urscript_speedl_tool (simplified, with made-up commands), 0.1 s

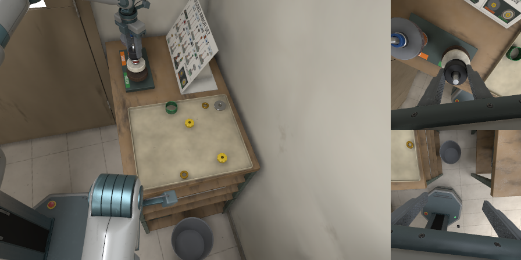R -91 678 122, 0 100 0, 7 0 -100, 128. L -201 826 887, 0 100 0, 78 0 -63, 48. Base. Camera 1020, 7 85 51, 100 -8 0

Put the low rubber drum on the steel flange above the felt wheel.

right: speedl(in_tool([0.000, 0.000, 0.000, 0.00, 0.00, 0.00]), a=5)
right: rq_move(0)
left: speedl(in_tool([0.000, 0.000, 0.000, 0.00, 0.00, 0.00]), a=5)
left: rq_move(173)
set_base([0.000, 0.000, 0.00])
